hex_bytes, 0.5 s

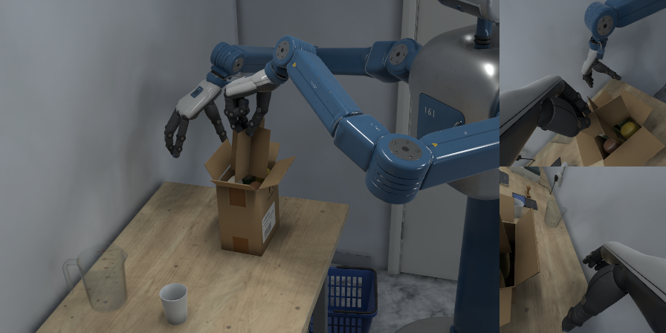R -203 933 1841, 0 100 0, -89 0 -45, 136, tips 21 -15 175, 30 148 177, 6 149 178, -18 150 173, -40 147 146. L -52 793 1652, -15 99 -2, 86 12 -49, 0, tips 21 -56 176, 33 -74 178, 9 -74 178, -14 -60 80, -31 -59 72. Camera 1165, -3 48 87, 100 5 0

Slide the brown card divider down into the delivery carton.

7FB8018038008008000008008008008008008008008008008008008008008008007F07A583E75F820811FFF800800800800800800800800800800800800800800800
